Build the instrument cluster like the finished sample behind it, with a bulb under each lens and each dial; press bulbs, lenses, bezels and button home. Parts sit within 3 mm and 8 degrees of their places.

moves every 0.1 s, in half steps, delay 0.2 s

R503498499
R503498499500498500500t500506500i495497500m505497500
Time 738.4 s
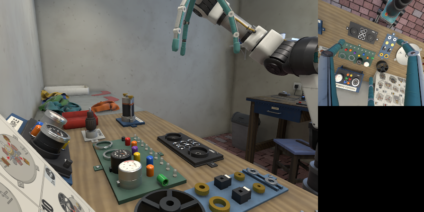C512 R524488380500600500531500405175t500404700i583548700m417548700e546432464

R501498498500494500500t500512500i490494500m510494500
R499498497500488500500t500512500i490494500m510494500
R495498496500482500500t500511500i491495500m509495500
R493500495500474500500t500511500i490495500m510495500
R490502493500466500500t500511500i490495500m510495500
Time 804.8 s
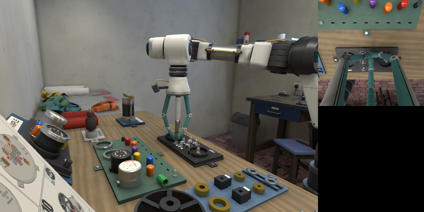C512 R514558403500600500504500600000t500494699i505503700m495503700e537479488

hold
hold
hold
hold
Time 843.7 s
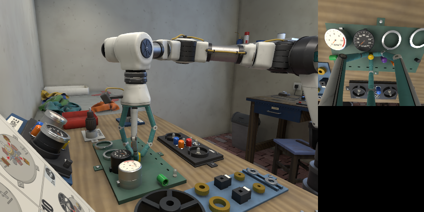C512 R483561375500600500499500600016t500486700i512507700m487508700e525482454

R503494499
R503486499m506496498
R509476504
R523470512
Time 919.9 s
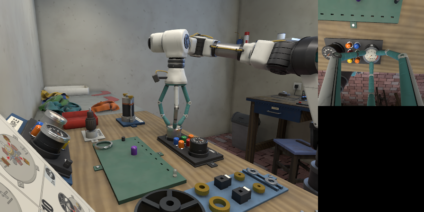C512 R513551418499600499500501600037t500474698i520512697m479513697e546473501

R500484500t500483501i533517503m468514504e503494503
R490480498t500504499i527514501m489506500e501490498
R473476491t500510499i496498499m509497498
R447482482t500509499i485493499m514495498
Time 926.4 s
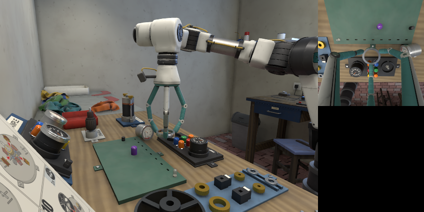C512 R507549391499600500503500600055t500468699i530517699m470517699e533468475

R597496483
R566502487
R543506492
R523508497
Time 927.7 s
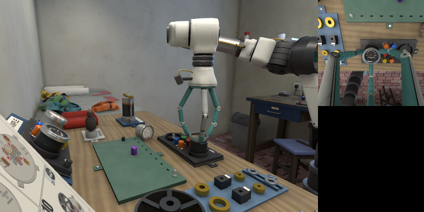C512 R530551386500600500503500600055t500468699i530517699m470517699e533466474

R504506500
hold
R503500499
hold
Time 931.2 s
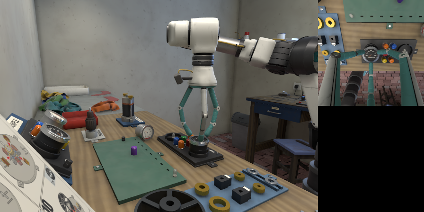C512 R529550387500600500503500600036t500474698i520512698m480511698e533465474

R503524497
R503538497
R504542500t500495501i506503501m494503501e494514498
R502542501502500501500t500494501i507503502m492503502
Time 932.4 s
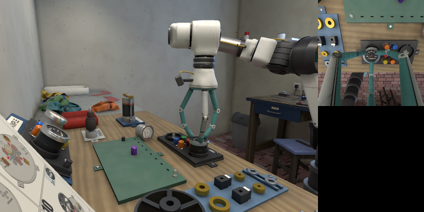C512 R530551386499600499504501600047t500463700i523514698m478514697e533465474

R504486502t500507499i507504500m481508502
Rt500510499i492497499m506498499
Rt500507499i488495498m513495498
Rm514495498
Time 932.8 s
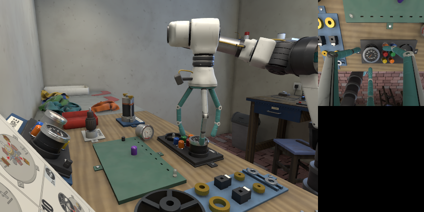C512 R530549386500600500504500600081t500459700i541523701m453524702e533465474

R503498499
hold
R497496501500502500500t500506500i495497500m504497500
R490492504t500512500i490495500m509495500
R476490509500506500500t500513500i489494500m511494500
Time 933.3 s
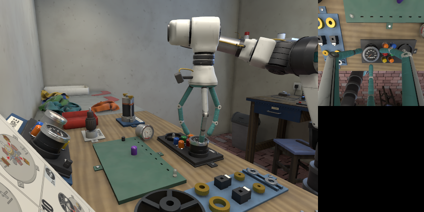C512 R530549386499600500504500600063t500462700i533519700m467519700e533464474

R460490518500510500500t500513500i489494500m511494500
R439494526500514500500t500506500i490494500m511494500
R414500537500520500500t500506500i496497500m505497500
R397504543500522500500i496498500m504497500
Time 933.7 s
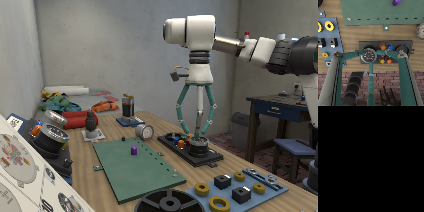C512 R525547389500600500508500600034t500478700i520512700m479512700e534465477

R389508546500524500500t500510497i491495497m509495497e506514522
R388510548502524501500t500501500i499499500m502499500
R388512548501524503500t500499500
R388512548501526503500
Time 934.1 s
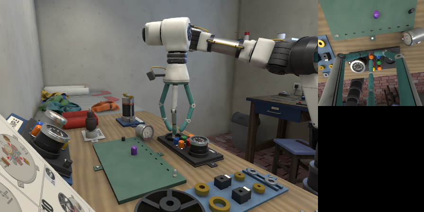C512 R507548396501600500520500598015t500486699i512507698m488507698e535468480

R390516549501526503500
R391518547499524502500
R391520547499524502500
R399522542499522502500
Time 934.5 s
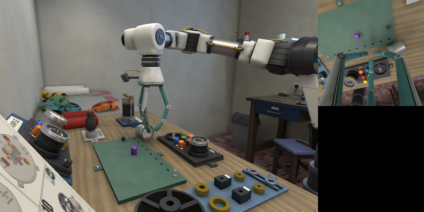C512 R487551405500600500535500594022t500483699i515508700m485509700e534471480

R415520536501520503500
R440520524501514503500
R462516517
R482514507501504503500
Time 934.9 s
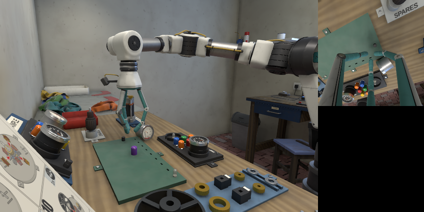C512 R470555412501600500547500588022t500483699i515508700m485509700e532474477

R492510503
R498506499
R503502499
R503500499500500500500
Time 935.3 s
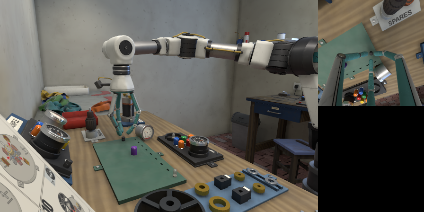C512 R466558414500600500549500587022t500483699i515508700m485509700e531476476

hold
hold
hold
R505510498e499502497
R504520500
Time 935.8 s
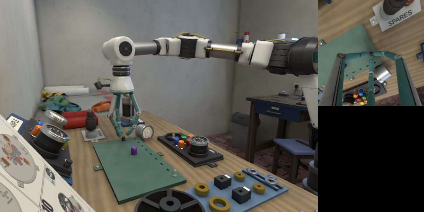C512 R466558414500600500549500587022t500483699i515508700m485509700e531476475

R503526499
R503524499
R503516499
R503510499
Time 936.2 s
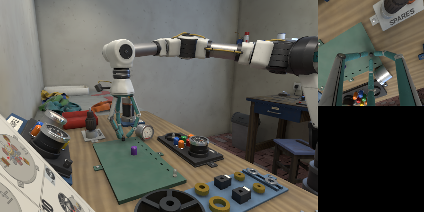C512 R466561414500600500549500587022t500483699i515508700m485509700e531477475

hold
hold
hold
Rt500503500i497499500m503498500
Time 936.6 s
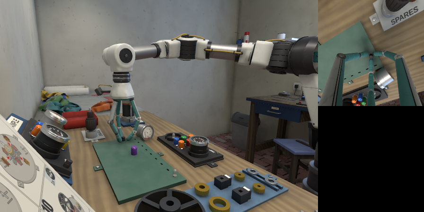C512 R466563414500600500549500587022t500483699i515508700m485509700e531477475

Rt500505500i495498500m504497500
Rt500505500m505497500
Rt500505500i496497500m505497500
Rt500505500i496497500m505497500
Rt500501500i499499500m501500500
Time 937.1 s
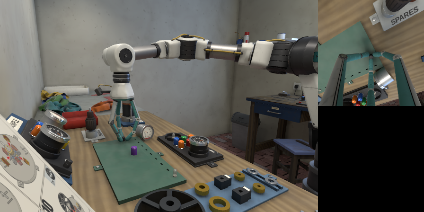C512 R466563414500600500549500587012t500488700i511506700m490506700e531477475

Rt500504498i494497497m506497497
hold
R503498499t500505498i493496497m507496497
R503488499m506496498
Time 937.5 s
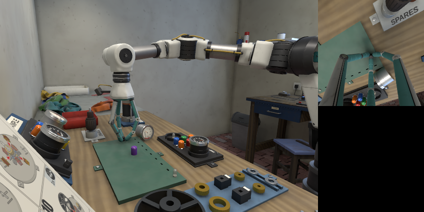C512 R466564414500600500549500587009t500489699i510506699m491505699e531477475

R505478498
R513466495i494497498
R531462489
R561462478
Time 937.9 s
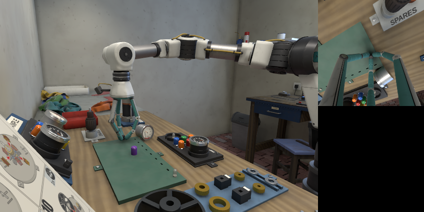C512 R467561414500600500549500587009t500489699i510506699m491505699e531476476

R593464466
R616468458
R624472455
R626476454e512478518
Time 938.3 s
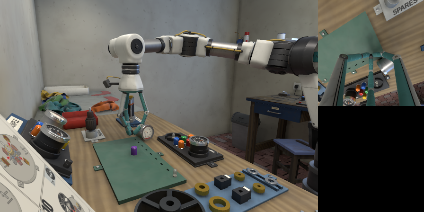C512 R479555409499600500549500587009t500489699i510506699m491505699e534472480

R626478454e510480513
R626480454e508478506
R626482454e504482500
R624484453e501480492
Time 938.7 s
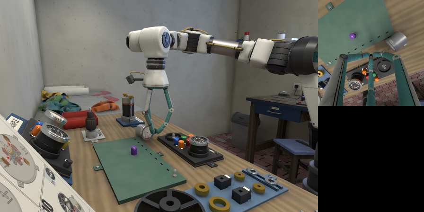C512 R501551401499600500549500587009t500489699i510506699m491505699e536468483

R626484454
R626486454
R626490454
R626496454m507497498
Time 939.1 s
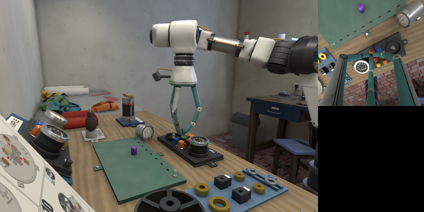C512 R522549393499600500549500587009t500489699i510506699m491505699e536464480

R618502457e489484459
R588524468e488496467
R549544482e488514477
R518550493e490522493
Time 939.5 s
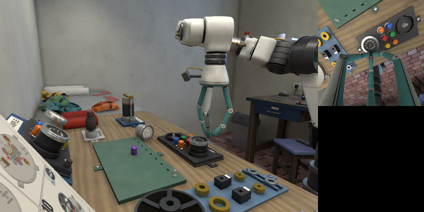C512 R542549386499600500549500587009t500489699i510506699m491505699e533461472

R505538498
R502524501
R502514501
hold
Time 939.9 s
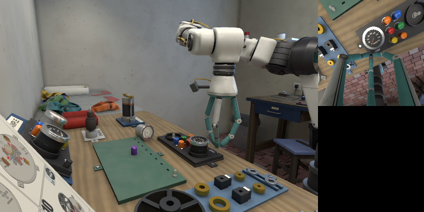C512 R544557385500600500549500587009t500489699i510506699m491505699e532464470

hold
hold
R502508496
R502518496
R502522496
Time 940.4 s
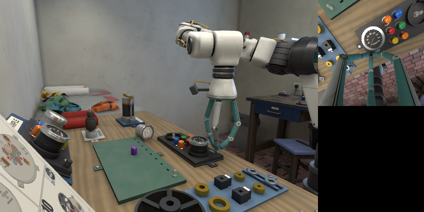C512 R544558385500600500549500587009t500489699i510506699m491505699e532465470

R501518498
R503512499
R503508499
R503506499
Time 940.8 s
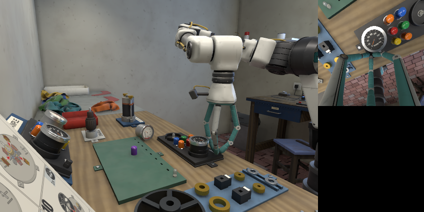C512 R544561385500600500549500587009t500490699i510506699m491505700e531466469

hold
hold
hold
Rt500502500i497498500m504498499
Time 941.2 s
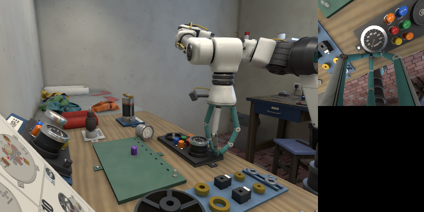C512 R544562385500600500549500587009t500490699i510506699m491505700e531467469

Rt500499500i499500500m500500501
Ri501500500m499500500
Rt500498500i501501500m499501500
Rt500498500i502501500m498501500
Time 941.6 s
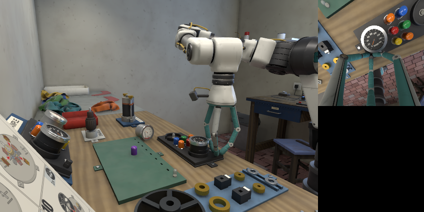C512 R544562385500600500549500587012t500488699i511507700m489506700e531467469

Rt500498500m498501500
hold
Rm498501500
Rm498501500
hold
R503494499
R503488499
R503482499t500499500
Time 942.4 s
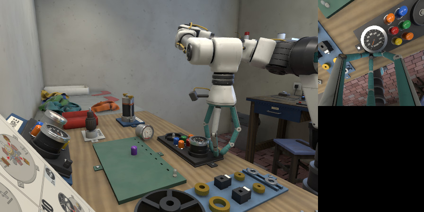C512 R544562385500600500549500587016t500486699i512508700m487507700e531467469

R503476499
R504476500i501500500
R503480499
R503488499
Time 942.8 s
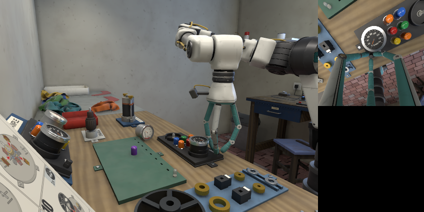C512 R544559385500600500549500587017t500486699i512508700m487508700e531465470

hold
R503496499
hold
hold
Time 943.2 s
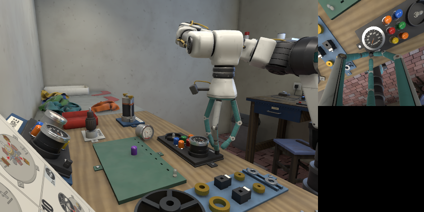C512 R544557385500600500549500587017t500485699i513508700m487508700e532465470

hold
Rt500504501i495497500m505497500
hold
Rt500505500i495497500m505497500
Rt500506500i495497500m505497500
Rt500506500i495497500m505497500
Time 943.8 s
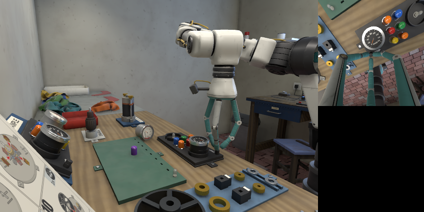C512 R544557385500600500549500587009t500489700i509505700m491505700e532465470

Rt500506500i495497500m505497500
R503504499t500504498i495497498m505497498
R503512499t500506498i492495497m508495497
R503524499t500506498
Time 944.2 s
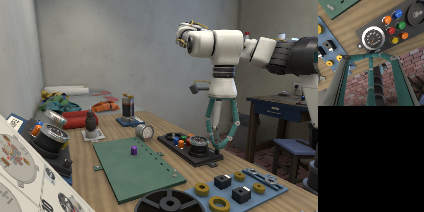C512 R544557385500600500549500587000t500494700i506503701m494503701e532465470

R503536499
R503544499t500506498
R501542498t500508497i490495497m509495497
R500528500
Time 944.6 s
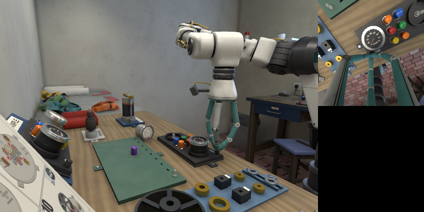C512 R544559385499600500549500587000t500495700i505503699m495503699e531466470

R500504500t500507498i490494498e503500508
R500492500e504492510
R503492499
hold
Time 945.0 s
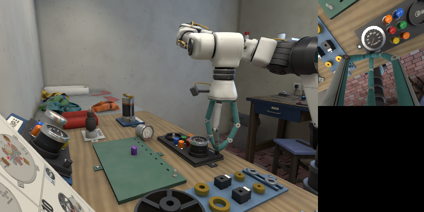C512 R544559385500600500549500587000t500495699i505503699m495503699e532465470

hold
R503496499
hold
hold
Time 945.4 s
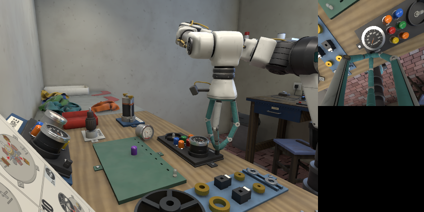C512 R544558385500600500549500587000t500495700i505503700m495503700e532465470

R503488499
R503476499t500497499i500499498m500499498
R501456503t500481501i515508500m485508500
R499440506500496500500t500471500i525514500m475514500
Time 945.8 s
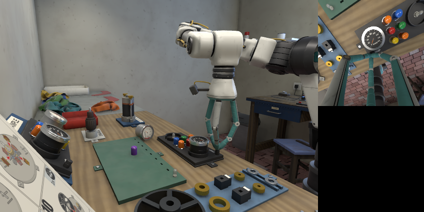C512 R544557385500600500549500587000t500495700i505503700m495503700e532464470

R494422515500492500500t500474500i525514500m476514500
R490408524500486500500
R481406540500480500500e532476557
R476410551500472500500t500499500i501501500e535482565
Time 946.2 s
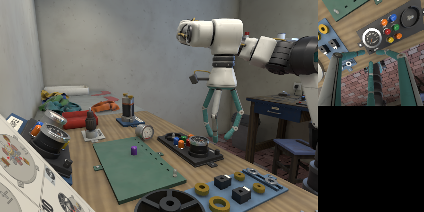C512 R543546387500600500547500588054t500466700i529516700m471516700e535460475

R471424562502468501500
R473436564502466501500
R476454555502472501500
R482470542501478498500
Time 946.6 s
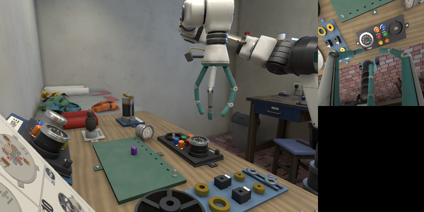C512 R539532396499600500532501595059t500464699i531518699m469518699e541458486

R487482525501484498500
R492490514
R497494507502494501500
hold
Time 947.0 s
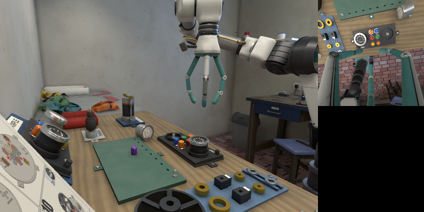C512 R535526403500600499519501598059t500464699i531518699m469518699e544459492

hold
hold
R497496501500498500500t500497500i502502500m497502500
R490494502500494500500t500491500i507504500m492505500
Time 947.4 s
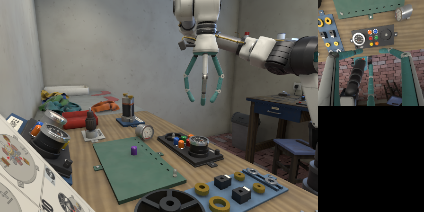C512 R535526404500600500517500598059t500464699i531518699m469518699e544459492

R479498508500488500500t500488500i510506500m490506500
R469504513500482500500
R454514517500474500500
R442520523500466500500i502501500
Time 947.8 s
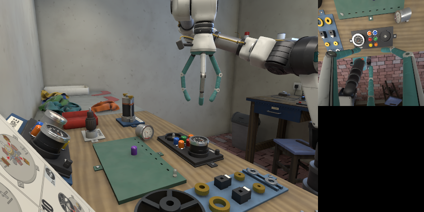C512 R532526405500600500513500599078t500454699i539523699m461523699e544460492

R433526526499462502500e504524517
R430530527499460502500
R430532527501460503500
R430534527502460501500
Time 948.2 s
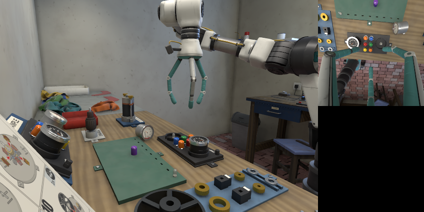C512 R520530410500600500490500600083t500452699i542524699m459524699e544464495

R430536527502460501500
R430538527499460502500
R430538527499460502500
R430538527499460502500
